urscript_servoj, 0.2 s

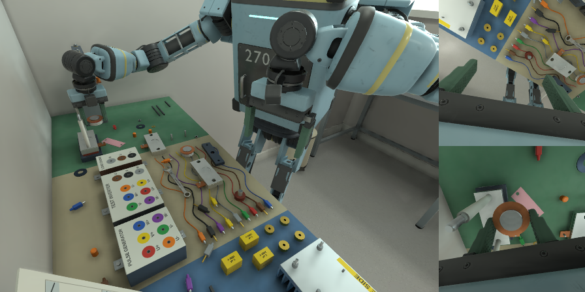R joints 50 48 -28 78 50 -103 112, 483 -485 114, -3 -10 -99, -97 24 0, 55. L joints 95 44 -78 117 -90 99 -107, 393 179 268, 0 0 -100, 0 -100 0, 110. Torso joints 505. Base. Camera 791 340 529, -66 -50 -56, -63 78 4
servoj([0.8730, 0.8383, -0.4952, 1.3675, 0.8669, -1.7899, 1.9604]) # right
rq_move(128) # right
servoj([1.6575, 0.7636, -1.3615, 2.0452, -1.5710, 1.7288, -1.8669]) # left
rq_move(0) # left
set_torso([0.505])
set_base([0.000, 0.000, 0.0000])

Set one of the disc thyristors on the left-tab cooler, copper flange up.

servoj([0.9946, 0.7136, -0.5431, 1.1480, 0.7766, -1.7464, 1.9665]) # right
rq_move(151) # right
servoj([1.6571, 0.7648, -1.3613, 2.0480, -1.5707, 1.7282, -1.8654]) # left
